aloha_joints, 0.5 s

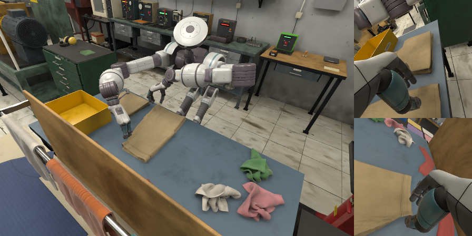R joints 122 20 -74 70 93 -69 -22, 893 68 101, -1 -4 -100, 34 94 -4, 38, tips 21 29 153, 30 87 154, 6 87 154. L joints -25 137 66 138 77 -41 41, 513 -25 92, 0 0 -100, -46 89 0, 36, tips 21 -30 153, 30 -87 154, 6 -86 154. Torso joints 268. Base. Camera 1371 751 825, -65 -45 -61, -60 80 5
[-0.437, 2.400, 1.158, 2.406, 1.349, -0.721, 0.713, 0.30, 0.021, -0.030, 0.153, 0.030, -0.087, 0.154, 0.006, -0.086, 0.154, 2.125, 0.347, -1.295, 1.227, 1.624, -1.204, -0.388, 0.32, 0.021, 0.029, 0.153, 0.030, 0.087, 0.154, 0.006, 0.087, 0.154, 0.268, 0.000, 0.000, 0.000]

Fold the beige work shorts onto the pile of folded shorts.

[-0.340, 2.257, 1.131, 2.416, 1.372, -0.837, 0.828, 0.40, 0.021, -0.025, 0.153, 0.030, -0.092, 0.154, 0.006, -0.092, 0.154, 2.172, 0.495, -1.338, 1.524, 1.439, -1.134, 0.140, 0.42, 0.021, 0.022, 0.153, 0.030, 0.093, 0.154, 0.005, 0.093, 0.154, 0.268, 0.000, 0.000, 0.000]
